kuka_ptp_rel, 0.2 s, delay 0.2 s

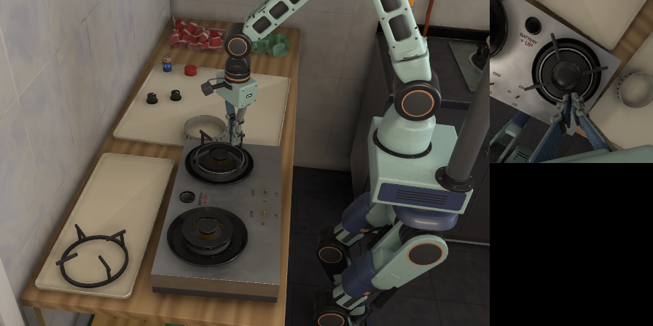R joints 3 23 5 114 -2 43 -47, 466 8 957, 1 1 -100, 76 -65 0, 5. Torso joints 377. Base. Camera 312 1141 1785, 8 -78 -62, -99 -14 5

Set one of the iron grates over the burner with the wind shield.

PTP_REL {A1 -0.02, A2 0.51, A3 -0.03, A4 0.14, A5 -0.06, A6 -0.64, A7 0.04}
GRIP(0.0)
